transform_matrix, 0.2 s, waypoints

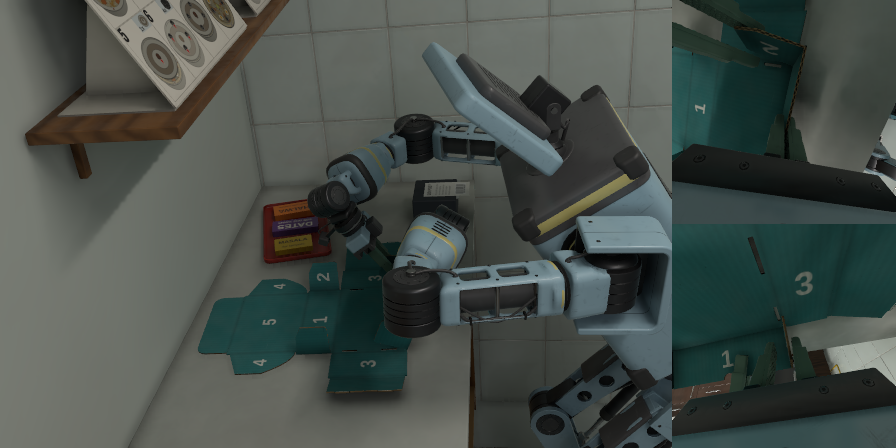R 464 -122 886, -56 1 -83, -1 -100 0, 22. L 409 -36 866, 36 -27 -89, -92 2 -38, 3. Base. Camera 360 1433 1862, 12 -87 -48, -99 -7 -11
right matrix: 0.826 -0.011 -0.563 0.464 -0.009 -1.000 0.007 -0.122 -0.563 -0.001 -0.826 0.886; gripper: 0.022
left matrix: -0.118 -0.924 0.365 0.409 -0.963 0.017 -0.268 -0.036 0.241 -0.383 -0.892 0.866; gripper: 0.003
base: 0.000 0.000 0.000

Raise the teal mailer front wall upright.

right matrix: 0.950 0.078 -0.303 0.492 0.080 -0.997 -0.006 -0.123 -0.303 -0.019 -0.953 0.908; gripper: 0.026
left matrix: -0.113 -0.933 0.343 0.410 -0.964 0.019 -0.267 -0.036 0.242 -0.361 -0.901 0.865; gripper: 0.000
